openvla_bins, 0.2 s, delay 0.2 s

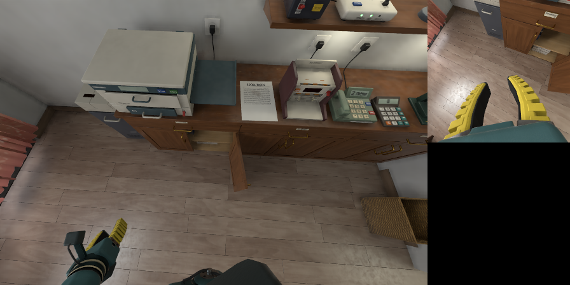R -311 267 439, -31 -9 95, 81 -54 21, 39. Base. Camera 1490, 0 -36 -93

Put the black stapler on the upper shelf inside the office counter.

128 128 128 128 128 128 105 106 145 151
